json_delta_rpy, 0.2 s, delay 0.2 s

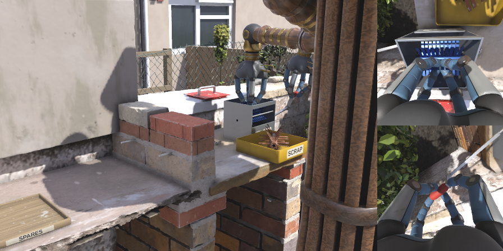R 659 -483 155, 20 4 -98, 88 43 19, 16, tips 0 -20 178, 39 -1 178, 0 16 179, -37 0 178. L 609 -180 149, 4 0 -100, -84 54 -3, 4, tips 0 15 177, 12 2 178, 1 -9 178, -9 2 178. Base. Camera -693 857 488, 84 -48 -25, -50 -87 -1

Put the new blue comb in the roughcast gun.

{"right": {"position": {"x": -1.7, "y": -0.4, "z": -0.5}, "rotation": {"roll": 1.3, "pitch": -1.4, "yaw": -4.2}, "grip": 0.01}, "left": {"position": {"x": -0.3, "y": -0.2, "z": -6.6}, "grip": 0.00, "thumb": {"thumb_x": -1.0, "thumb_y": -0.1, "thumb_z": 0.3}}}
